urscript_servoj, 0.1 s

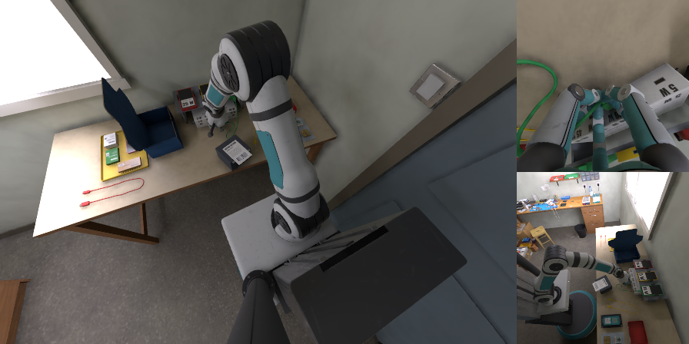R joints -8 31 109 -24 15 35, 670 58 876, 45 -5 -89, 89 -8 45, 11, tips 0 -12 144, 8 -6 141, 13 3 143, -14 4 143, -8 -7 141. Torso joints 631. Base. Camera -6 160 1558, 42 -21 -88, -44 -90 0
servoj([-0.1364, 0.5340, 1.9041, -0.4167, 0.2705, 0.6023])
rq_move(238)
set_thumb([0.000, -0.012, 0.144])
set_index([0.008, -0.006, 0.141])
set_middle([0.013, 0.003, 0.143])
set_ring([-0.014, 0.004, 0.143])
set_little([-0.008, -0.007, 0.141])
set_torso([0.631])
set_base([0.000, 0.000, 0.0000])

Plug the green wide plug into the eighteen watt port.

servoj([-0.1296, 0.5606, 1.8554, -0.4026, 0.2687, 0.5812])
rq_move(255)
set_thumb([0.000, 0.003, 0.135])
set_index([-0.009, 0.003, 0.129])
set_middle([-0.006, -0.008, 0.128])
set_ring([0.006, -0.008, 0.128])
set_little([0.009, 0.004, 0.128])
